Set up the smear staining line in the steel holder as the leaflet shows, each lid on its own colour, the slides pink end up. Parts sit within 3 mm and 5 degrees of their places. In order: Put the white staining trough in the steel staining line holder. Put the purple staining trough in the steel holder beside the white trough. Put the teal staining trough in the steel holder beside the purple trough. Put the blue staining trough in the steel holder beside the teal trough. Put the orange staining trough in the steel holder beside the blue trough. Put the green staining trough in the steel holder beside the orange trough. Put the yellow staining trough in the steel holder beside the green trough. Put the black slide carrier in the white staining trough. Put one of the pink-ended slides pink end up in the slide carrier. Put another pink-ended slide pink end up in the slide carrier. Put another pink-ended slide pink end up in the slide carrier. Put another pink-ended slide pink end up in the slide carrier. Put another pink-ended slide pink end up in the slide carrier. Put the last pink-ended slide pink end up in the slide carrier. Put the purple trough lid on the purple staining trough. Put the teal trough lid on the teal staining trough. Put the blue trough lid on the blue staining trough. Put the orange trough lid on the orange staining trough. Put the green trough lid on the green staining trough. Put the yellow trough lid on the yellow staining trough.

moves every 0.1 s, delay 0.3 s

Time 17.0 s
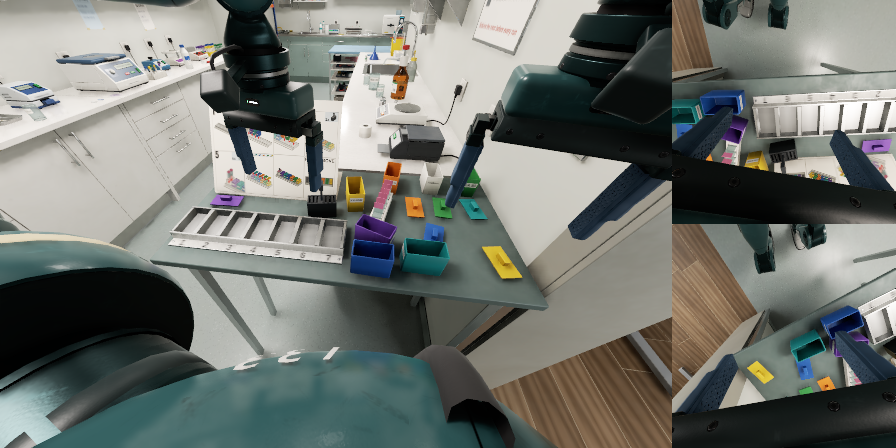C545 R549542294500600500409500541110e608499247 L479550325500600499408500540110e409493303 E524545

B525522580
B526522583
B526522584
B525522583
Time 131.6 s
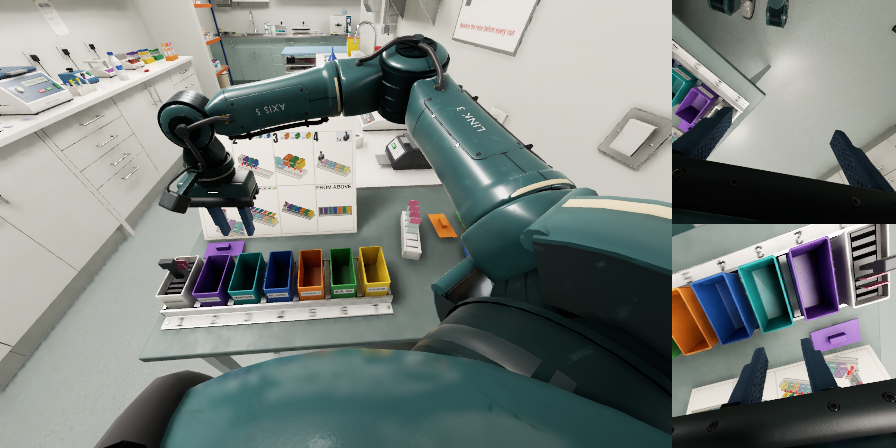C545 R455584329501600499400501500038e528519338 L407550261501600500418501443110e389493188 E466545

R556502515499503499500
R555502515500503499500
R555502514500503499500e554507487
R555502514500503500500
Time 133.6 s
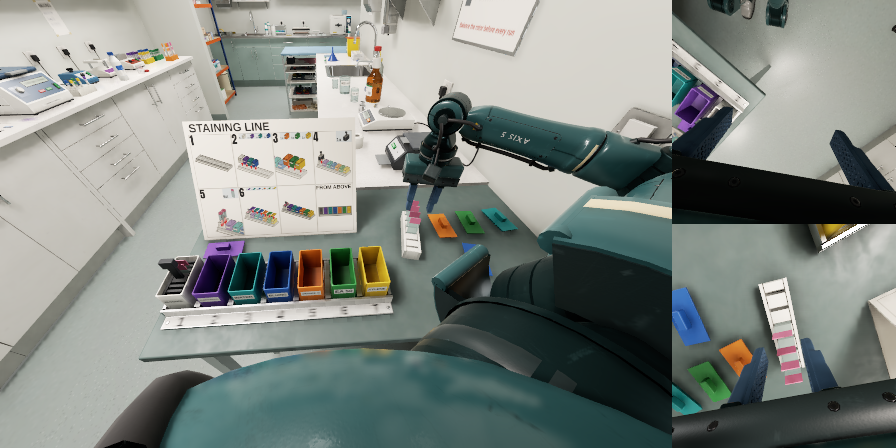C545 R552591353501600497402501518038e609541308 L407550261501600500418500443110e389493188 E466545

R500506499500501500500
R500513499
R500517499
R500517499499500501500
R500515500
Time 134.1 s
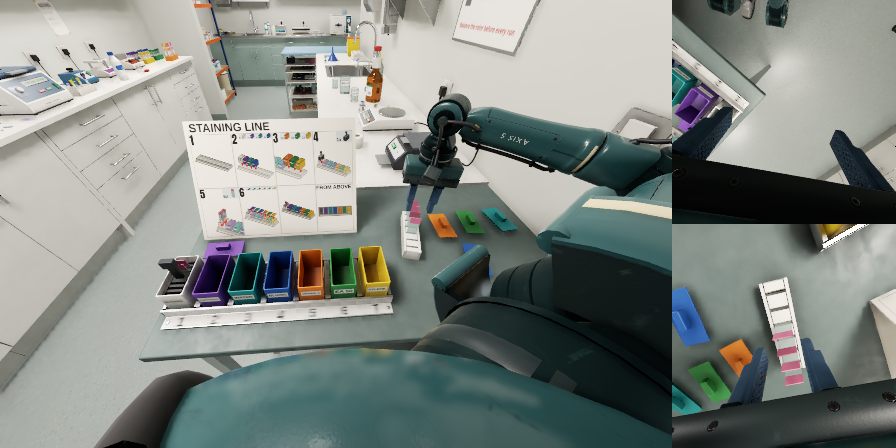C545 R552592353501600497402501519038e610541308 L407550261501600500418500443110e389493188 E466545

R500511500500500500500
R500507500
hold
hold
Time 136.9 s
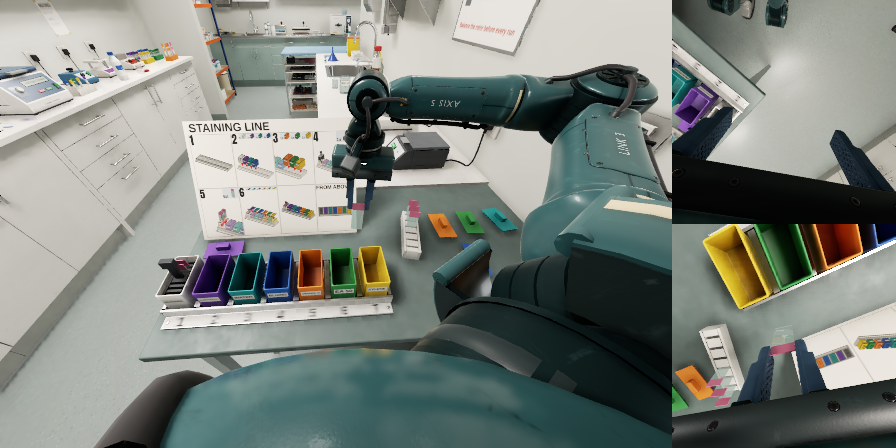C545 R511581343501600497401501511025e584526331 L407550261501600500418500443110e389493188 E466545

R445492487501497501500
R446493487500497500500
R446493488500497500500
R446492488501497501500e447491497
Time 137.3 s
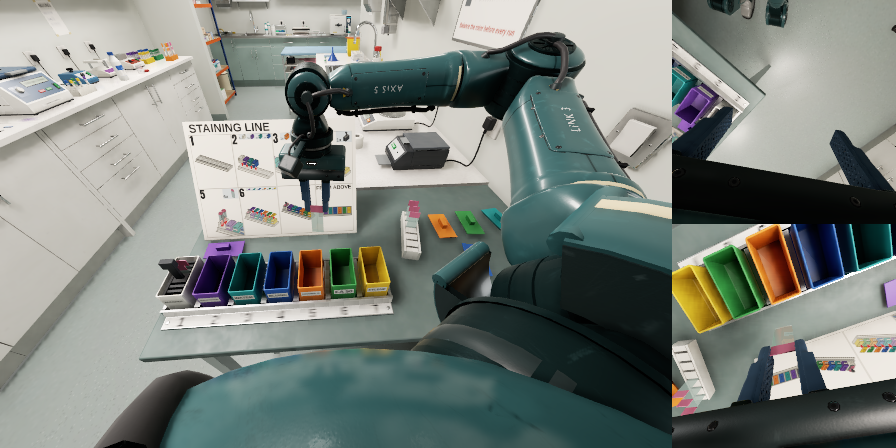C545 R489578338500600498400500507025e563519338 L407550261500600500418500443110e389493188 E466545

R446492487501497501500e448491493
R446492487501497501500e447495490
R446493487500497501500e448498487
R446493488500497501500
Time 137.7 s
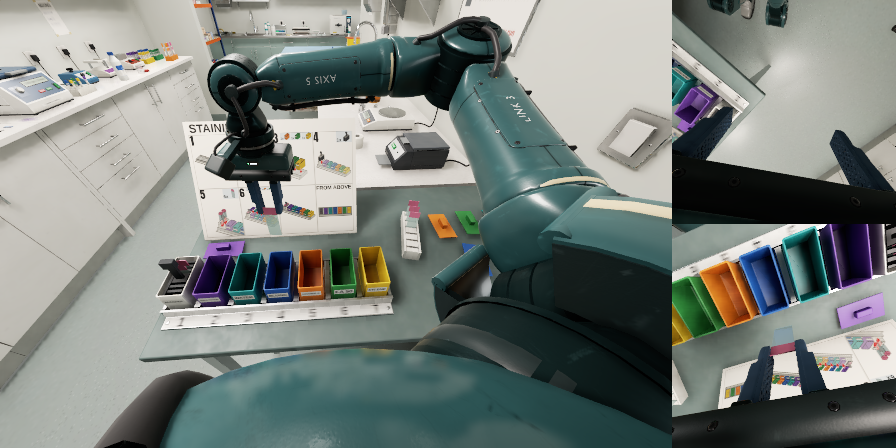C545 R466574334501600498400501502025e540515339 L407550261501600500418500443110e389493188 E466545

R446492488501497501500
R448496488501497501500
R450504489501497501500
R461515492
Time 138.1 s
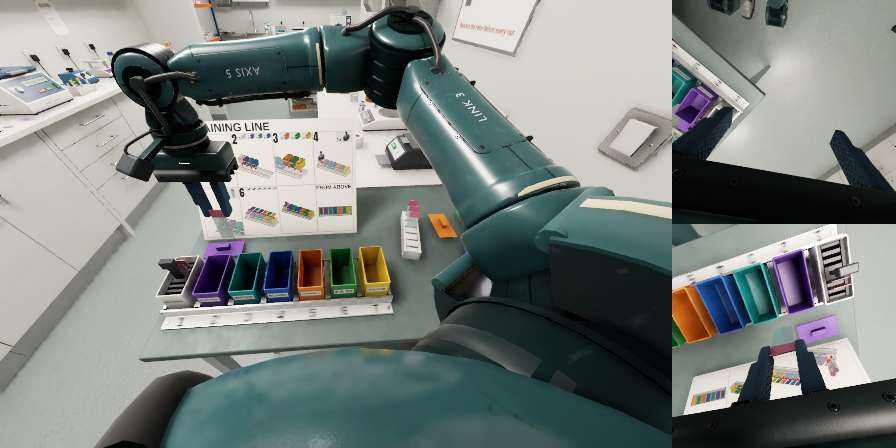C545 R443571328500600498400500498025e518514333 L407550261500600500418500443110e389493188 E466545

R477525496
R490528500501499500500
R497524501
R499516501
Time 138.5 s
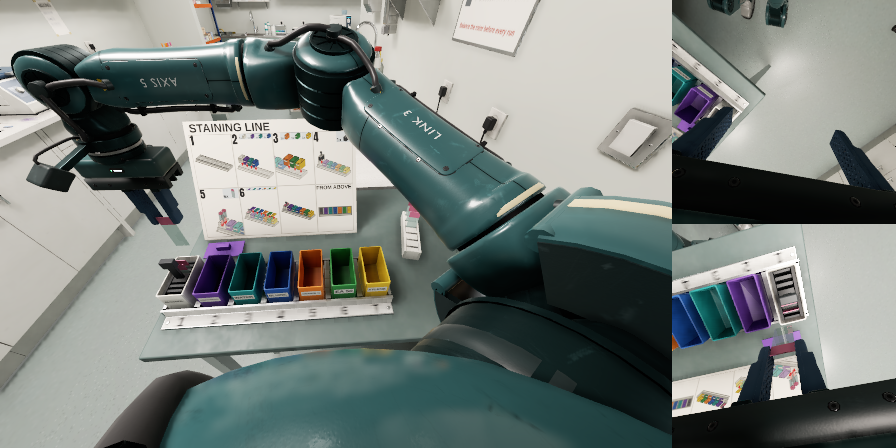C545 R424572324500600499400500495025e498517324 L407550261501600500418500443110e389493189 E466545

R501507501500500501500
hold
hold
hold
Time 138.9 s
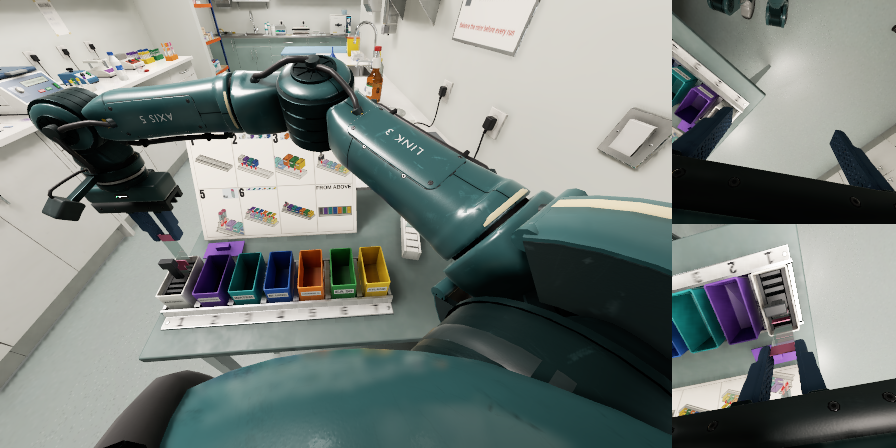C545 R421582323500600500400500494025e495523323 L407550261501600500418500443110e389493188 E466545

R499505499500500499500
R499510499
R500513499500500499500
R500512500
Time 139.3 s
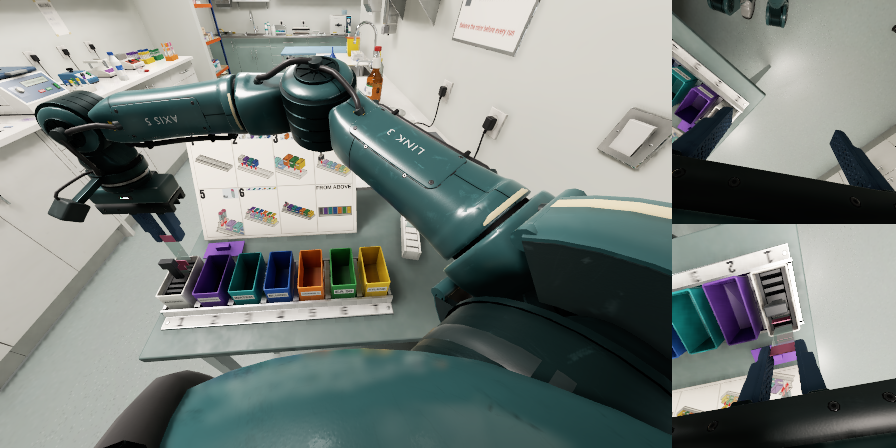C545 R421583324499600500400499494025e496523323 L407550261501600500418500443110e389493188 E466545

R500512500
R500512500
R500513500
R500513500
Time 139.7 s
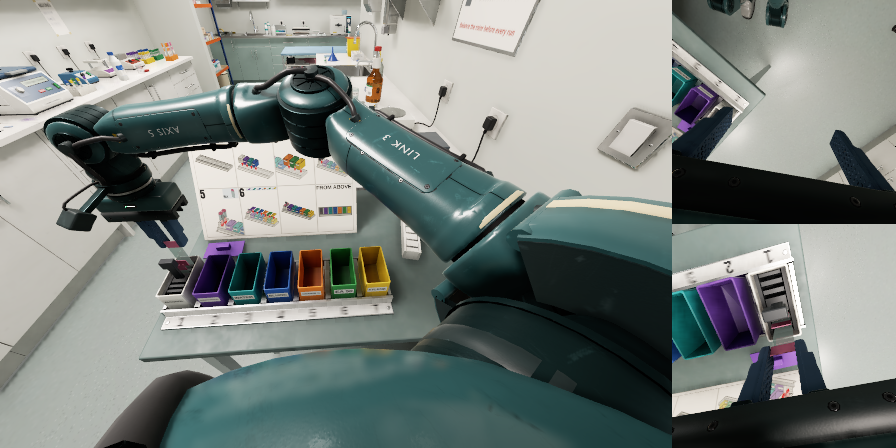C545 R421587323501600500400501494025e495525323 L407550261501600500418500443110e389493188 E466545

R500512500
R500512500
R500512500
R500511500
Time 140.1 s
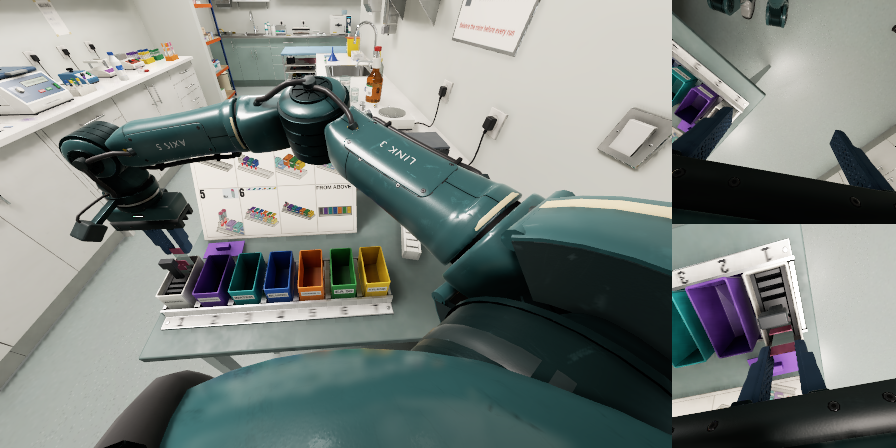C545 R421592323501600500400501494025e494528324 L407550261501600500418500443110e389493188 E466545

R500506500
hold
R500500500
hold
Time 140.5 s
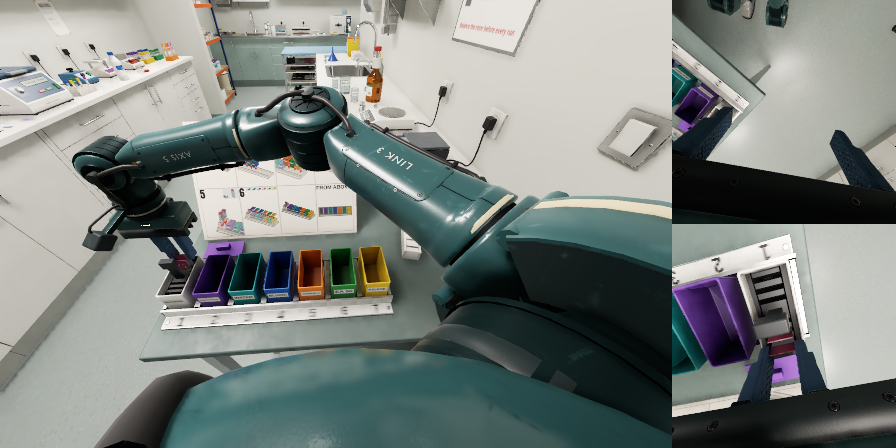C545 R421597323501600500400501494025e494530324 L407550261501600500418500443110e389493188 E466545

R500500500500500500513
hold
hold
hold
R500498500
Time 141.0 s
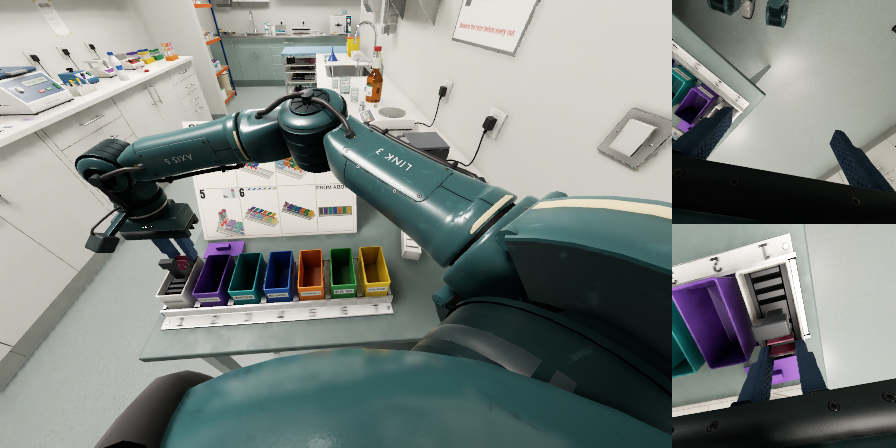C545 R421598323501600500400501494029e494531324 L407550261501600500418500443110e389493188 E466545

R500485500
R503472501
R517466504500501500500e517475509
R533470509500502499500
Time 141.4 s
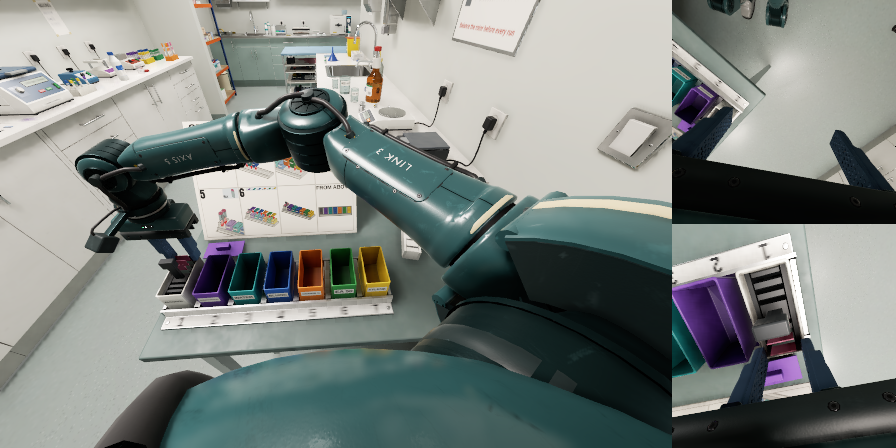C545 R421598323501600500400501494038e494531324 L407550261501600500418500443110e389493188 E466545

R546481513499503499500
R553493514499503500500
R557500514499503500500
R556502514499503499500
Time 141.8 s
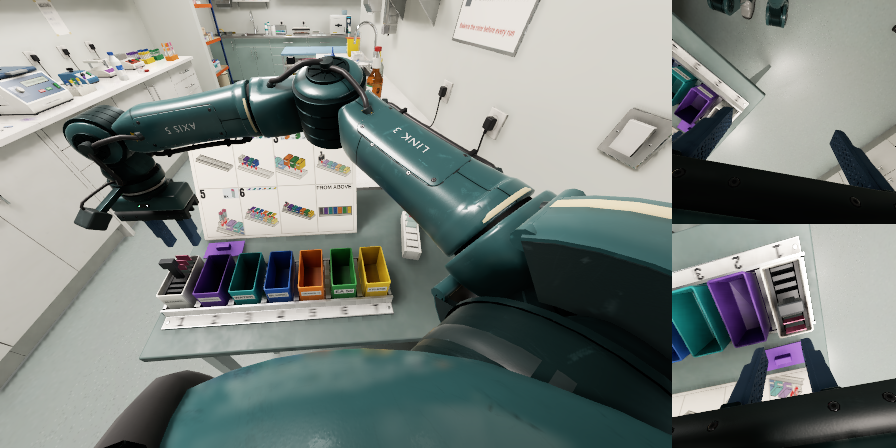C545 R427586325501600500400501495038e501522327 L407550261501600500418500443110e389493189 E466545

R556502514499503499500
R556503514500503499500e555496510
R556502515500503499500
R556502514499503499500
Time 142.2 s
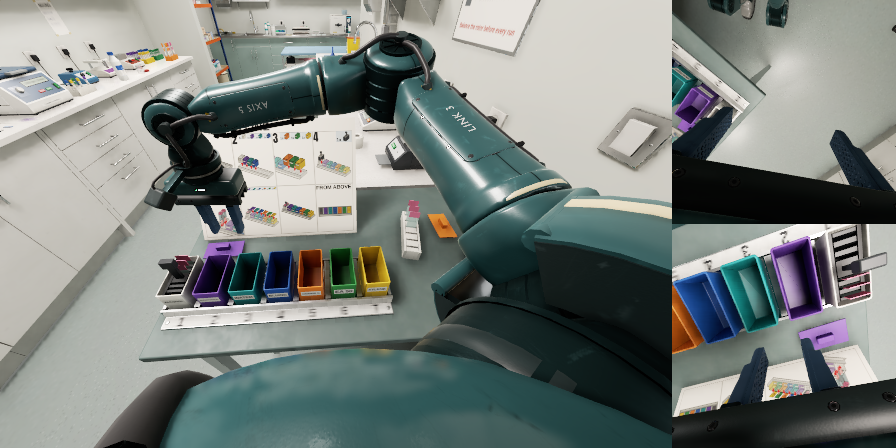C545 R450584330500600499400500499038e523519337 L407550261501600500418500443110e389493188 E466545

R557502515499503499500
R556503515499503499500
R555502514500503499500
R555502514500503500500e555508487
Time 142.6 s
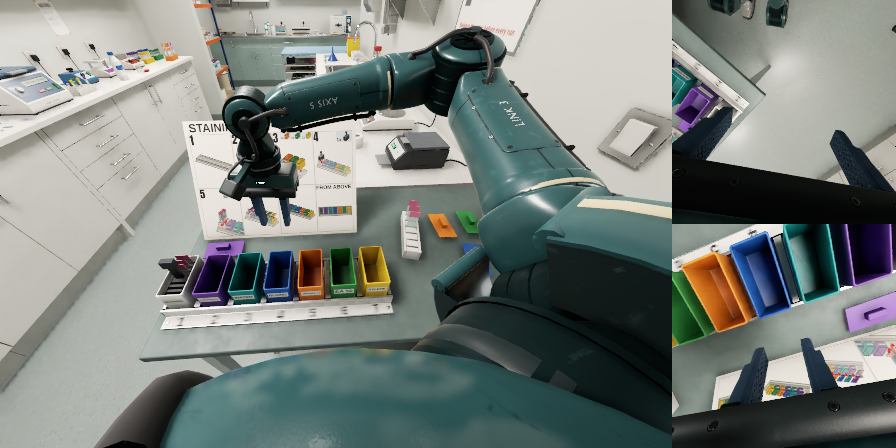C545 R473584336500600499400500504038e546518340 L407550261501600500418501443110e389493188 E466545

R556502514499503500500
R555502515499503499500
R556502515500503499500
R555502514500503499500
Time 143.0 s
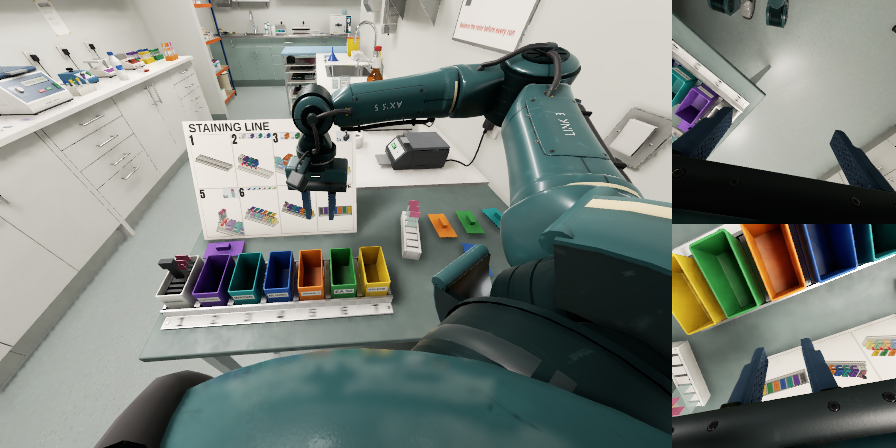C545 R496585341500600498400501508038e570522337 L407550261501600500418501443110e389493188 E466545

R555501514500504499500
R555501514500503499500
R554502514500503499500
R552503514499503499500
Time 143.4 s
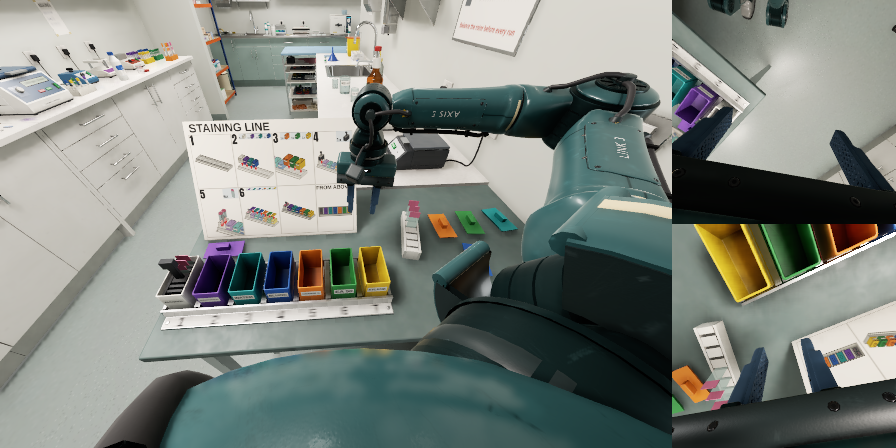C545 R519586347500600497401501512038e590529327 L407550261501600500418501443110e389493188 E466545

R546504512
R537506510500502500500
R525509507
R515511505
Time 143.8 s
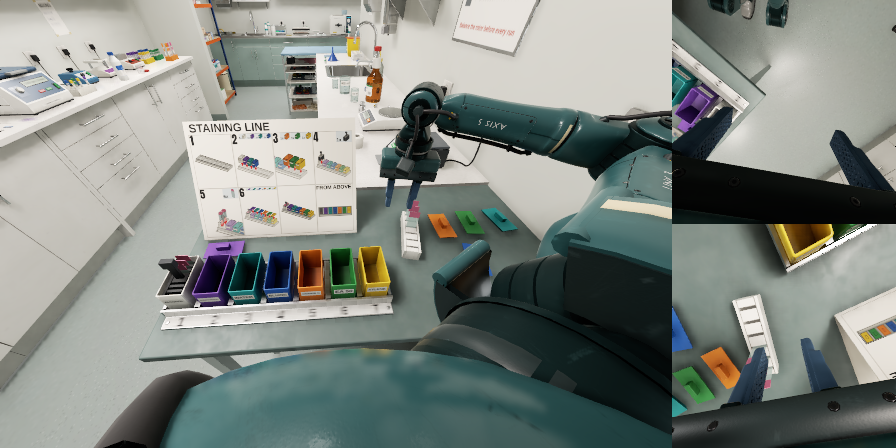C545 R541587352500600496401501517038e604537315 L407550261501600500418500443110e389493188 E466545

R506508503
R502503501500501499500
hold
hold
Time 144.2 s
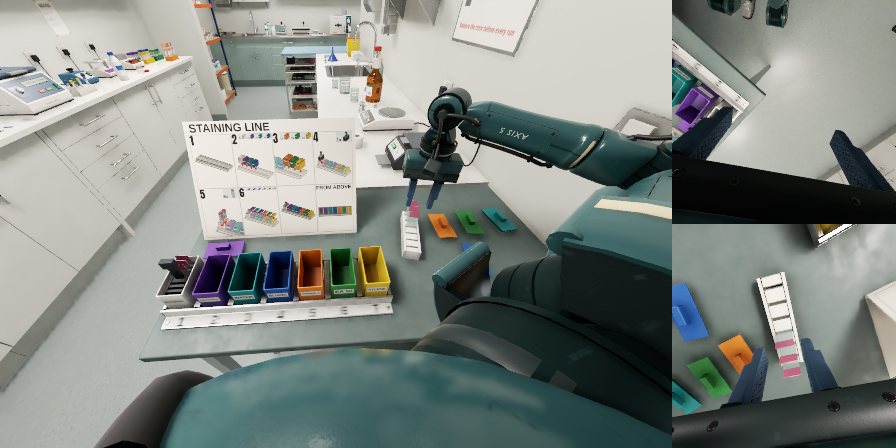C545 R553590355500600496402501519038e609541309 L407550261501600500418500443110e389493188 E466545

R499506500
R499513501500499500500
R499517501
R499518501
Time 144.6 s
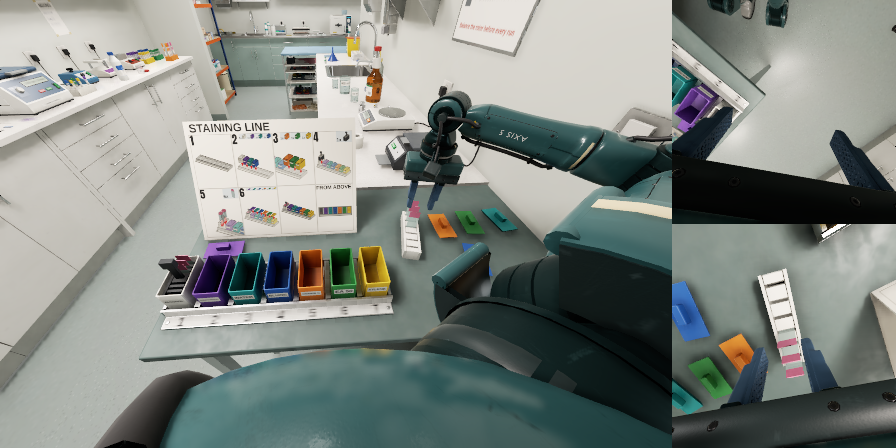C545 R554591356501600496402502519038e609541309 L407550261501600500418500443110e389493188 E466545

R499515500
R500512500
hold
R500502500
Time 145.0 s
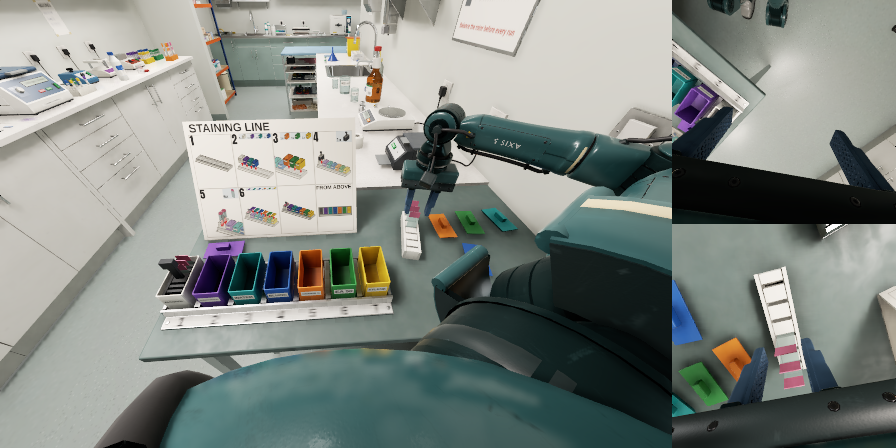C545 R553597356501600496402502519038e609541309 L407550261501600500418500443110e389493188 E466545

hold
hold
hold
R500500500500500500484
hold
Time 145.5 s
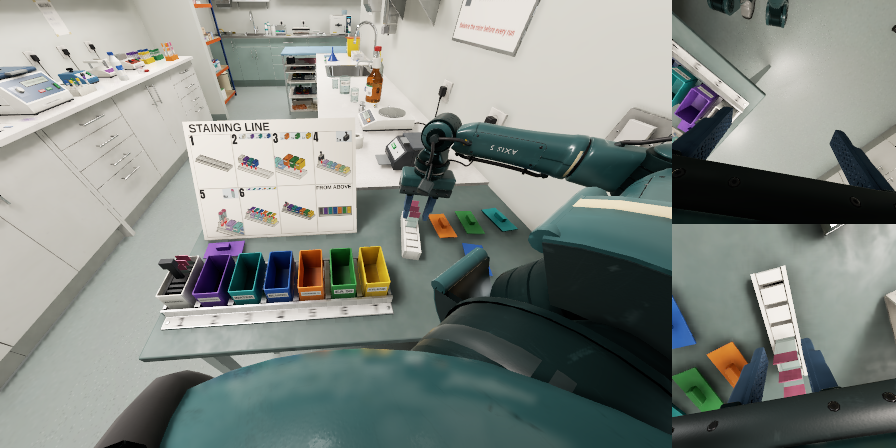C545 R553601356501600496402502519038e609541309 L407550261501600500418500443110e389493188 E466545

hold
hold
R500497500
R500485500
R498471499
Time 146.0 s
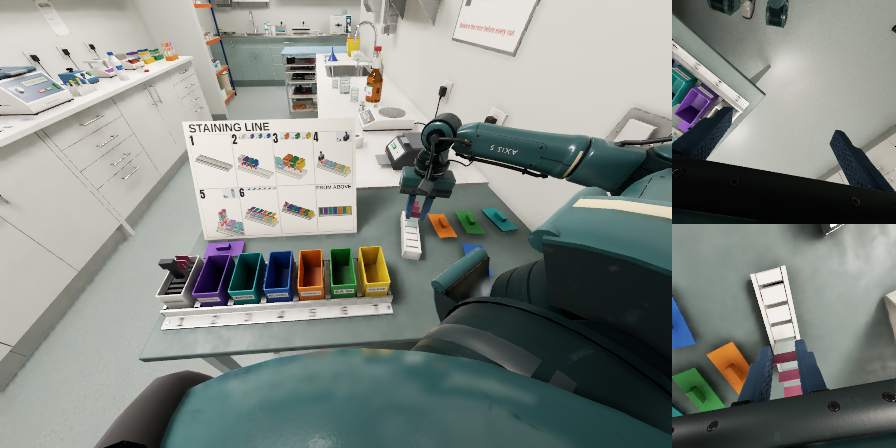C545 R553601356501600496402502519025e609541309 L407550261501600500418500443110e389493188 E466545

R486464494500499500500
R471465489500498500500
R457473485500498500500
R450482482500498500500e477482525
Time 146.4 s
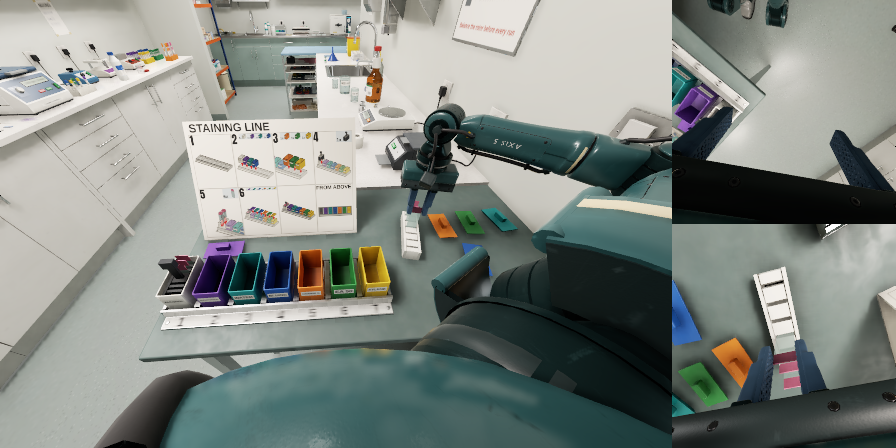C545 R553595356501600497402501519025e609541309 L407550261501600500418500443110e389493188 E466545

R448487480500497500500e473477527
R447487480500497501500e468474527
R447488479500497501500
R447488479500497501500
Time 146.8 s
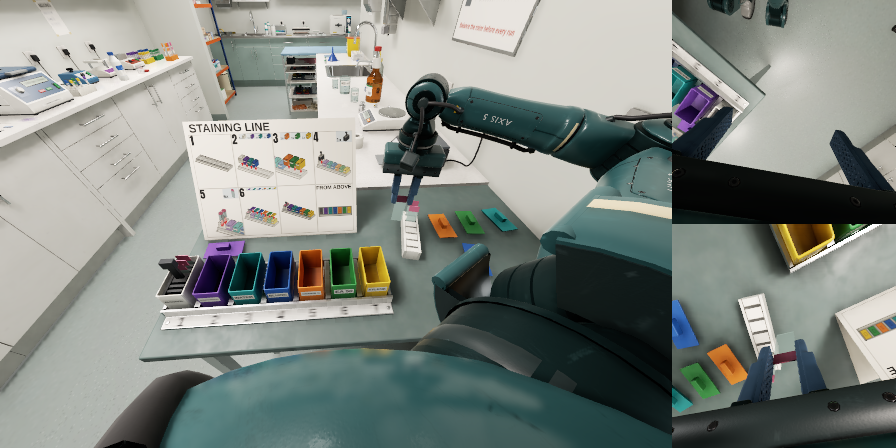C545 R537583350501600497401502516025e602536317 L407550261501600500418500443110e389493188 E466545

R447489480500497501500
R446488481500497501500
R446488480500497501500e450477517
R447488480500497501500e449476512
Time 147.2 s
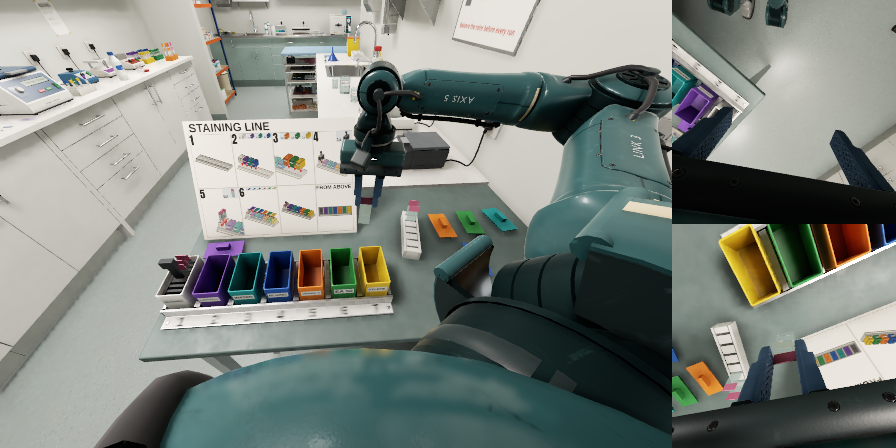C545 R515578342501600498401501511025e588525328 L407550261501600500418500443110e389493188 E466545

R447488480500497501500
R447488480500497501500
R446488480500497501500
R447488480501497500500
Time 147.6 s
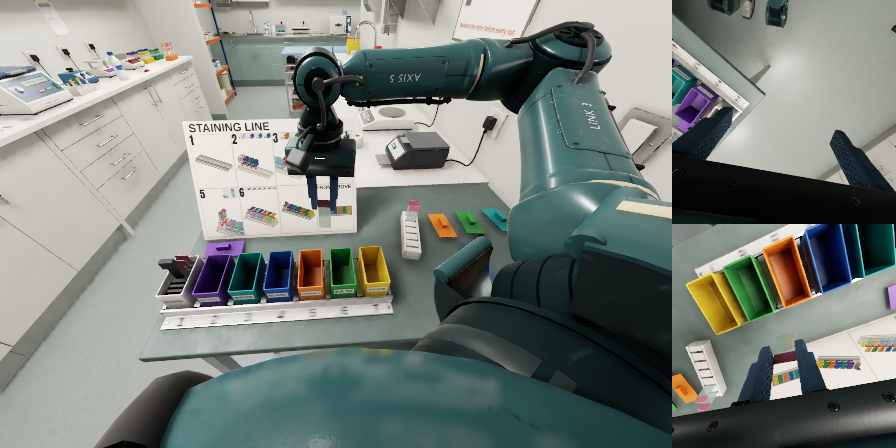C545 R493573334501600498400501507025e567516336 L407550261500600500418500443110e389493188 E466545

R447488480501497500500e446487494
R447488480500497501500e447489490
R447488481500497501500e448491486
R447489481500497501500
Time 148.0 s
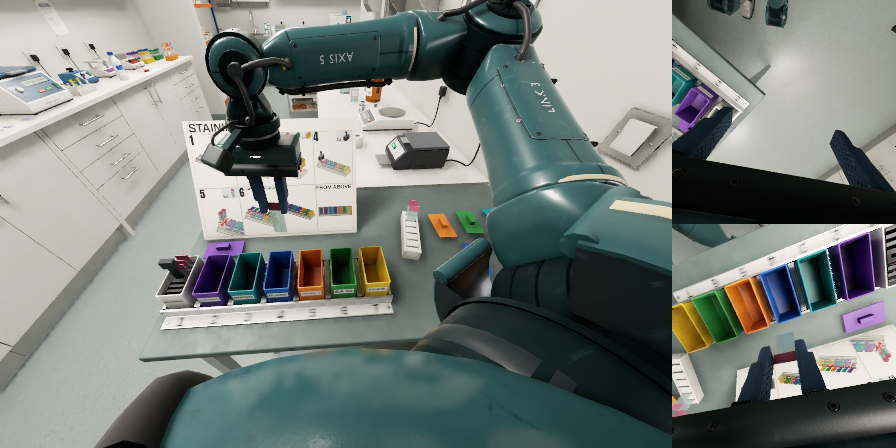C545 R471568326501600499400501503025e544510337 L407550261500600500418500443110e389493188 E466545

R447488480501497501500
R448489480501497501500
R447494481501497501500
R449503482501497501500
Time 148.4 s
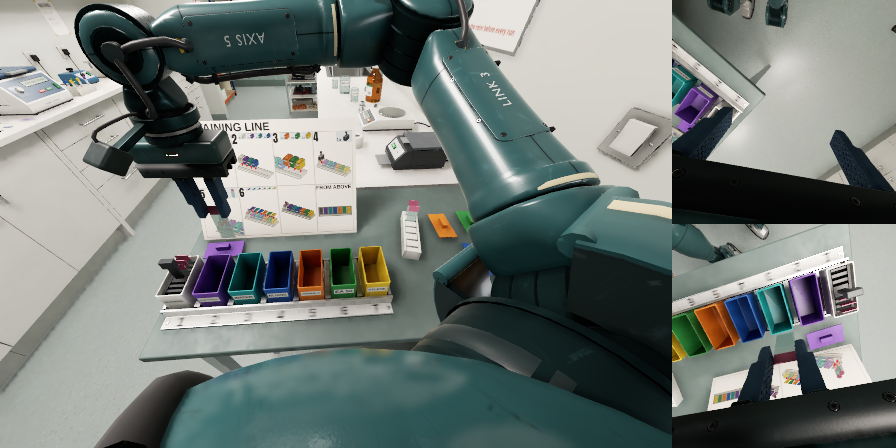C545 R448563318501600499400501499025e521506332 L407550261501600500418500443110e389493188 E466545

R464523488
R481539494
R494544500e493518503
R499539501e497514504
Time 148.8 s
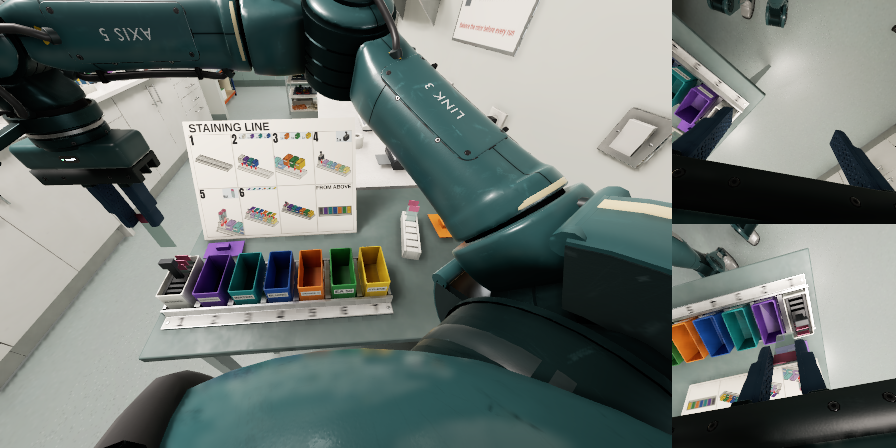C545 R427560310501600500400501495025e500508321 L407550261500600500418500443110e389493189 E466545

R500530501
R500522500500499500500
R500512500
R500504500
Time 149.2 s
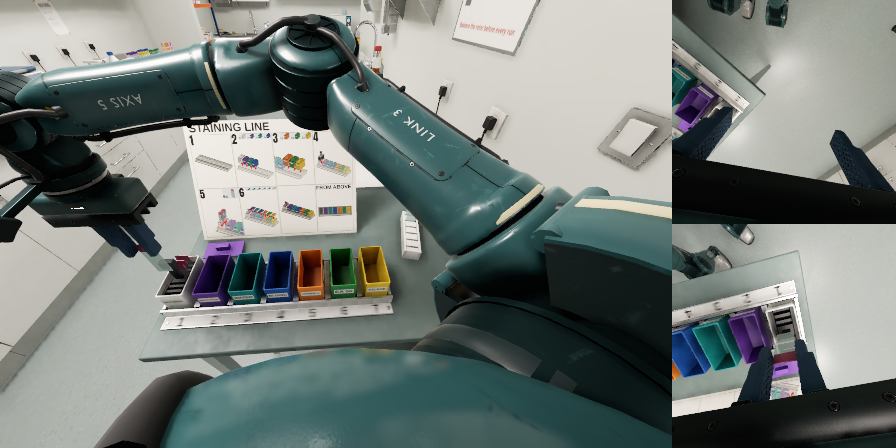C545 R422577309500600500400500494025e495515320 L407550261501600500418500443110e389493188 E466545

hold
hold
R500505500500501499500
R500510501
R500513500
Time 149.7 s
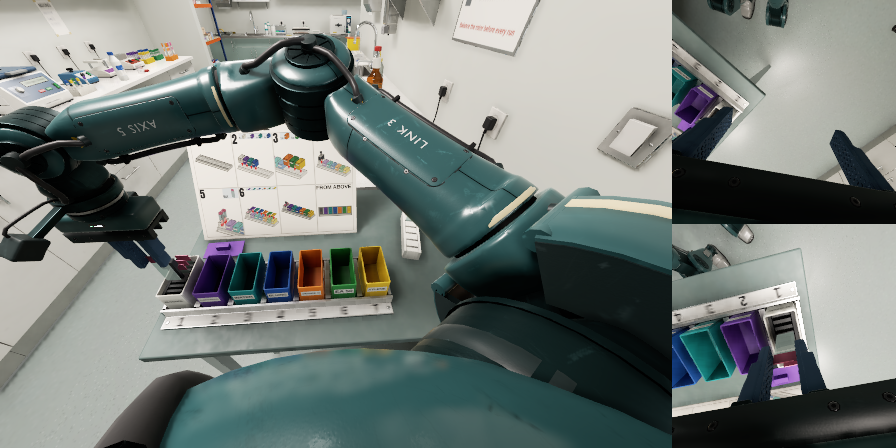C545 R422582309500600500400500493025e495518321 L407550261501600500418500443110e389493188 E466545

R500512500
R500512500
R500512500
R500513500
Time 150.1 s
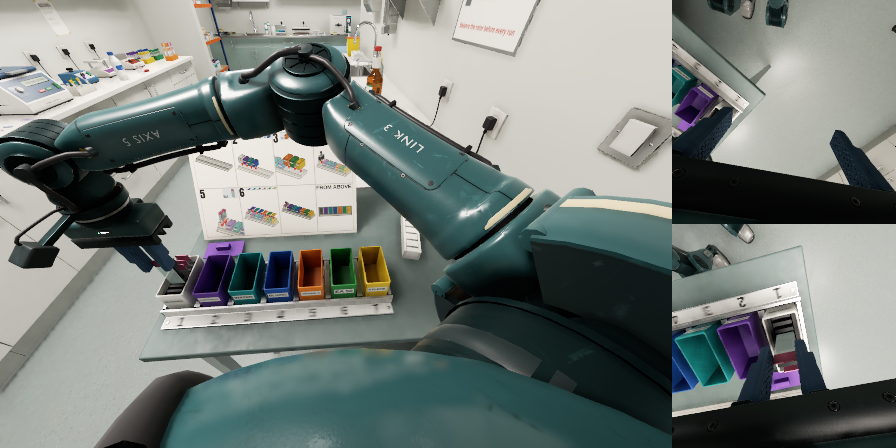C545 R422586309501600500400501494025e494520321 L407550261501600500418500443110e389493188 E466545

R500513500
R500512501
R500512500
R500512500
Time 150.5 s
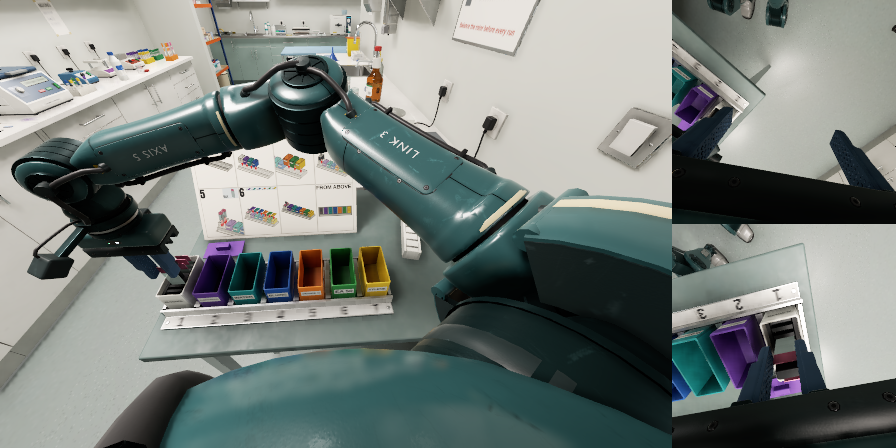C545 R422592309501600500400501494025e493522321 L407550261501600500418500443110e389493188 E466545

R500510500
R500506500
hold
hold
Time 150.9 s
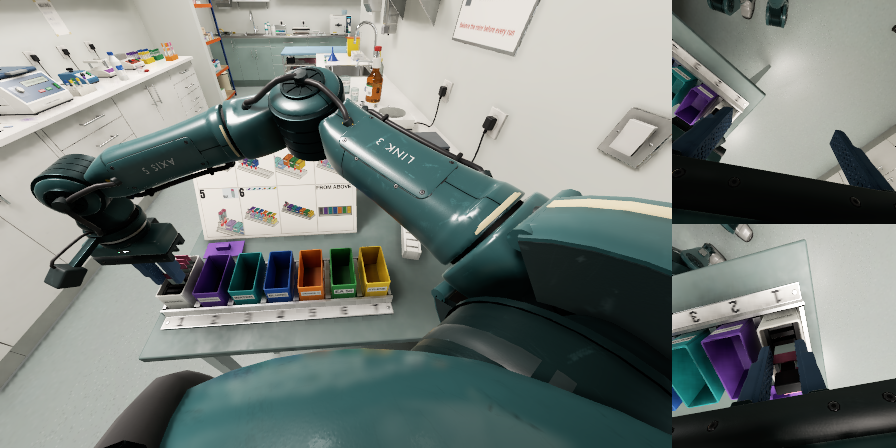C545 R422597309501600500400501494025e493525322 L407550261501600500418500443110e389493188 E466545

hold
R500500500500500499513 L502501491
L505502482
L506502477
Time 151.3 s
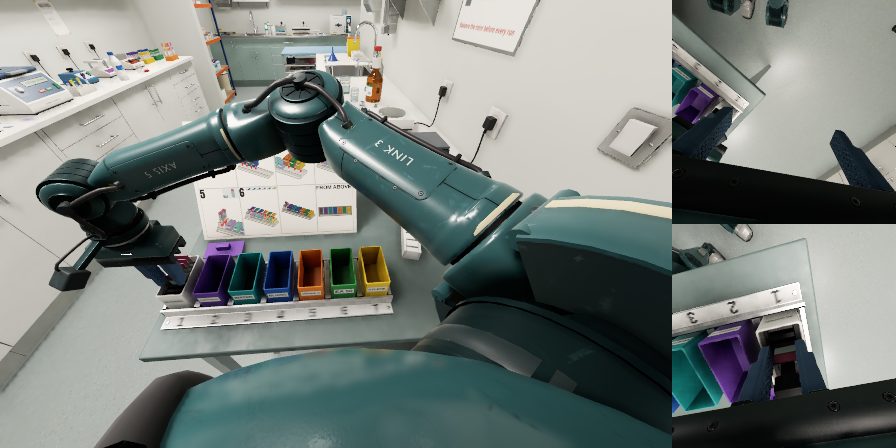C545 R422598309501600500400501494025e493526322 L407550261501600500418500443110e389493188 E466545

R500498500 L506502478
R500486500 L505502482
R500472500 L504502486
R501458500 L502501492
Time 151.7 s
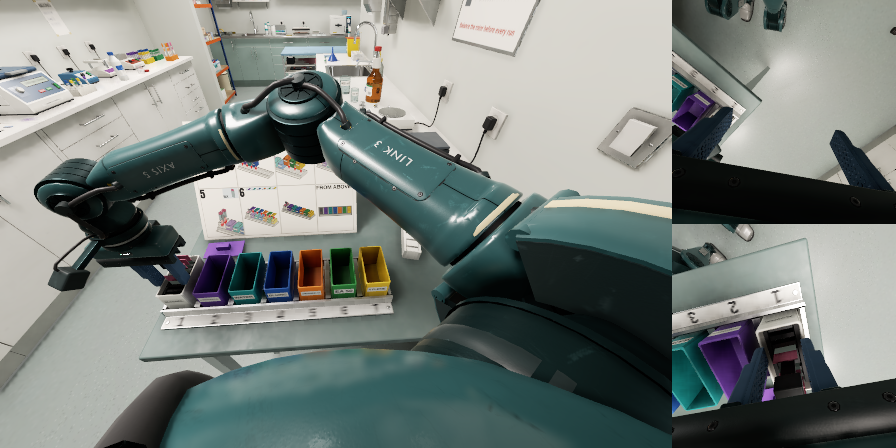C545 R422598309502600500400502494038e492526321 L409551254501600500418501443110e388495183 E466545

R504451501
R519458505500501500500
R536471510500502500500e535476518
R548487513499503500500e544482524
